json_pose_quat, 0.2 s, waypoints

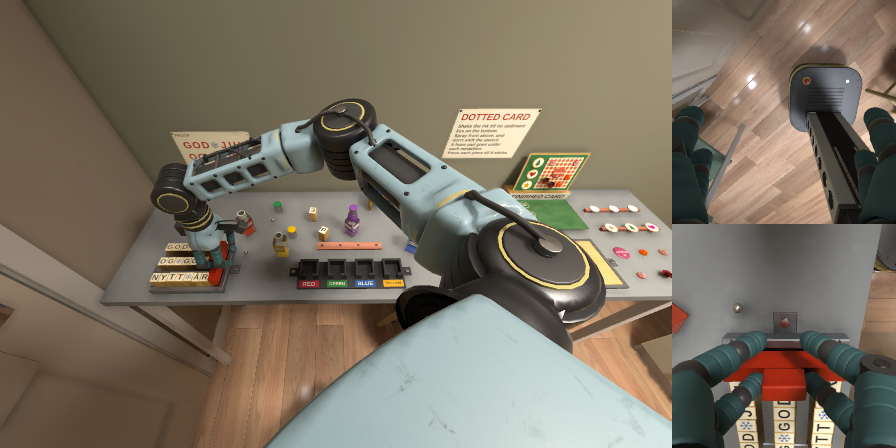R 538 -104 69, 2 -3 -100, -71 70 -4, 23, tips 19 -20 131, 19 19 131, -19 22 132, -19 -22 132. L 282 259 297, 0 0 -100, 0 -100 0, 112, tips 19 66 131, 19 -66 131, -19 -66 131, -19 66 131. Base. Head -46 50. Camera 108 -54 591, 45 -46 -77, -71 -70 0
{"right": {"position": [0.538, -0.104, 0.069], "rotation": [0.005, -0.384, 0.923, -0.017], "gripper": 0.023, "thumb": [0.019, -0.020, 0.131], "index": [0.019, 0.019, 0.131], "middle": [-0.019, 0.022, 0.132], "ring": [-0.019, -0.022, 0.132]}, "left": {"position": [0.282, 0.259, 0.297], "rotation": [0.001, 1.000, 0.000, -0.001], "gripper": 0.112, "thumb": [0.019, 0.066, 0.131], "index": [0.019, -0.066, 0.131], "middle": [-0.019, -0.066, 0.131], "ring": [-0.019, 0.066, 0.131]}, "base": [0.000, 0.000, 0.000], "head": [-0.794, 0.873]}

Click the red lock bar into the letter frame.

{"right": {"position": [0.538, -0.104, 0.067], "rotation": [0.006, -0.384, 0.923, -0.009], "index": [0.019, 0.020, 0.131], "middle": [-0.019, -0.007, 0.120], "ring": [-0.019, 0.006, 0.120]}, "left": {"rotation": [0.000, 1.000, 0.000, -0.001]}}
